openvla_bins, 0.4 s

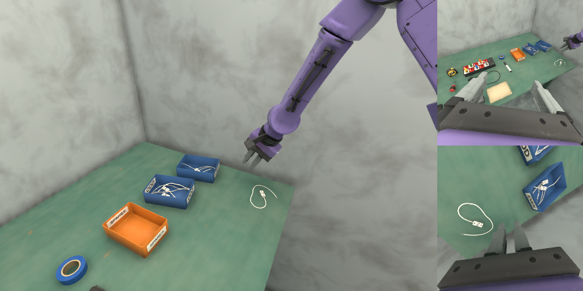R 106 58 729, -33 63 70, -70 -66 27, 20. L 38 148 21, -53 10 84, 84 -10 54, 94. Camera 540, 0 -86 -51

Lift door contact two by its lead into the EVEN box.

145 131 125 136 97 78 54 128 128 128 128 128 128 255
